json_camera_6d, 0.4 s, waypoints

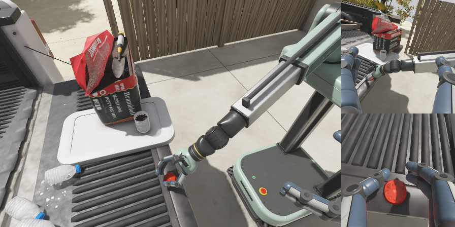R -25 231 673, -70 63 34, -46 -76 46, 26, tips 0 -22 146, 12 21 147, -12 21 147. L 252 86 316, -58 -53 62, 79 -55 26, 126, tips 0 75 145, 12 -74 147, -12 -74 147. Camera 684, -5 -68 -73
{"right": {"position": [-0.025, 0.231, 0.673], "rotation": [-0.547, -0.170, -0.820, -0.460, -0.757, 0.464], "gripper": 0.026, "thumb": [0.000, -0.022, 0.146], "index": [0.012, 0.021, 0.147], "middle": [-0.012, 0.021, 0.147]}, "left": {"position": [0.252, 0.086, 0.316], "rotation": [-0.209, -0.643, -0.737, 0.790, -0.555, 0.261], "gripper": 0.126, "thumb": [0.000, 0.075, 0.145], "index": [0.012, -0.074, 0.147], "middle": [-0.012, -0.074, 0.147]}}

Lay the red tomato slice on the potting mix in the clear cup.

{"right": {"position": [-0.024, 0.246, 0.689], "rotation": [-0.547, -0.170, -0.820, -0.460, -0.757, 0.463], "gripper": 0.026, "thumb": [0.000, -0.022, 0.146], "index": [0.012, 0.021, 0.147], "middle": [-0.012, 0.021, 0.147]}, "left": {"position": [0.252, 0.086, 0.316], "rotation": [-0.208, -0.644, -0.736, 0.790, -0.554, 0.261], "gripper": 0.126, "thumb": [0.000, 0.075, 0.145], "index": [0.012, -0.074, 0.147], "middle": [-0.012, -0.074, 0.147]}}
